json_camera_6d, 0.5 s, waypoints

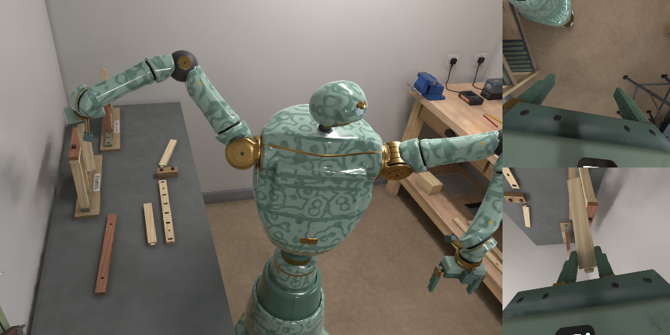R -550 -147 1347, -44 19 88, -83 29 -48, 31. L 612 371 1274, -7 80 60, 100 6 3, 110. Base. Camera 2021, 7 -80 -60
{"right": {"position": [-0.550, -0.147, 1.347], "rotation": [0.343, 0.939, -0.028, -0.829, 0.289, -0.478], "gripper": 0.031}, "left": {"position": [0.612, 0.371, 1.274], "rotation": [0.016, -0.598, 0.801, 0.998, 0.064, 0.028], "gripper": 0.110}, "base": [0.000, 0.000, 0.000]}

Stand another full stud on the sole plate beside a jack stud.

{"right": {"position": [-0.551, -0.149, 1.348], "rotation": [0.343, 0.939, -0.029, -0.829, 0.289, -0.478], "gripper": 0.021}, "left": {"position": [0.612, 0.369, 1.274], "rotation": [0.016, -0.597, 0.802, 0.998, 0.064, 0.027], "gripper": 0.110}, "base": [-0.064, -0.023, -0.043]}
